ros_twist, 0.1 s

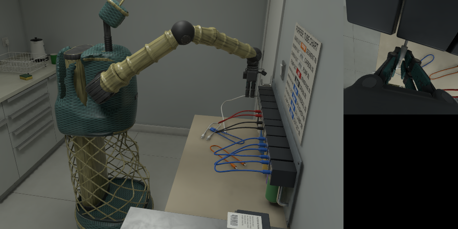R 871 77 1046, 1 -1 -100, -5 -100 1, 13. Base. Camera 673 -1686 1688, -14 90 -41, 99 15 0

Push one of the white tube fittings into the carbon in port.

twist: {linear: {x: 0.029, y: 0.000, z: -0.004}, angular: {x: 0.00, y: 0.00, z: 0.00}}
gripper: {position: 0.000}
cmd_vel: {linear: {x: 0.000, y: 0.000}, angular: {z: 0.00}}
